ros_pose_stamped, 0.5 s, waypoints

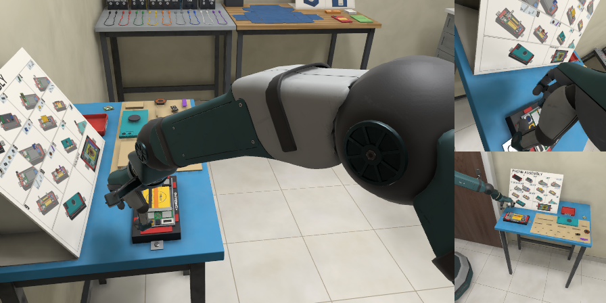R 535 561 54, 0 0 -100, 66 75 0, 31, tips 16 15 108, 16 79 109, 6 44 75. Base. Camera 16 322 542, 84 10 -53, 13 -99 3
pose: {position: {x: 0.5352, y: 0.5608, z: 0.0540}, orientation: {x: -0.354, y: -0.935, z: 0.002, w: 0.001}}
gripper: {position: 0.0312}
thumb: {thumb_x: 0.0159, thumb_y: 0.0151, thumb_z: 0.1080}
index: {index_x: 0.0157, index_y: 0.0790, index_z: 0.1088}
middle: {middle_x: 0.0057, middle_y: 0.0437, middle_z: 0.0747}
base: {forward: 0.0000, left: 0.0000, turn_left: 0.000}

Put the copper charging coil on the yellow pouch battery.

pose: {position: {x: 0.5345, y: 0.5619, z: 0.0545}, orientation: {x: -0.355, y: -0.935, z: 0.002, w: 0.001}}
gripper: {position: 0.0136}
thumb: {thumb_x: 0.0168, thumb_y: 0.0283, thumb_z: 0.1054}
index: {index_x: 0.0178, index_y: 0.0655, index_z: 0.1055}
middle: {middle_x: 0.0068, middle_y: 0.0437, middle_z: 0.0708}
base: {forward: 0.0034, left: 0.0000, turn_left: 0.000}
